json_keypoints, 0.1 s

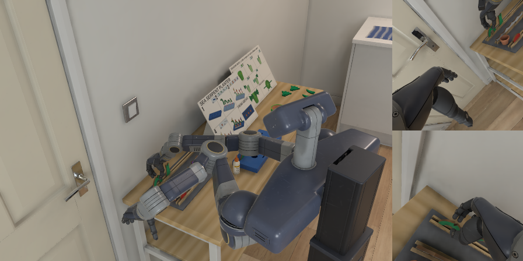R 697 67 832, -1 0 -100, 97 26 -1, 22, tips 15 28 124, 24 65 125, 6 66 125, -10 40 66, -21 39 60. L 398 341 950, 0 0 -100, -100 0 0, 96, tips 15 12 123, 21 -106 124, 4 -106 125, -13 -107 122, -28 -104 102. Base. Camera -373 765 1891, 63 -55 -55, -69 -72 -5
{"right": {"points": [698.2, 67.5, 951.7, 677.3, 61.5, 831.8, 717.7, 72.4, 831.5], "thumb": [15.0, 28.5, 124.0], "index": [23.7, 65.1, 125.4], "middle": [6.0, 65.6, 125.1], "ring": [-9.8, 40.3, 65.7], "little": [-21.5, 39.0, 59.7]}, "left": {"points": [398.5, 340.6, 1070.1, 340.3, 340.8, 950.2, 456.3, 340.8, 950.0], "thumb": [15.1, 12.0, 123.1], "index": [21.1, -105.7, 124.2], "middle": [4.0, -106.2, 125.3], "ring": [-12.5, -106.9, 121.6], "little": [-28.1, -104.4, 102.2]}, "base": [0.0, 0.0, 0.000]}

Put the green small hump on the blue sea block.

{"right": {"points": [698.1, 67.4, 940.8, 677.4, 61.4, 820.9, 717.8, 72.3, 820.7], "thumb": [15.0, 29.2, 124.0], "index": [23.7, 65.0, 125.4], "middle": [5.9, 65.6, 125.1], "ring": [-9.8, 40.4, 65.7], "little": [-21.3, 38.9, 59.7]}, "left": {"points": [398.4, 340.8, 1070.1, 340.2, 341.0, 950.2, 456.2, 341.0, 950.0]}, "base": [-0.1, -0.2, 0.000]}
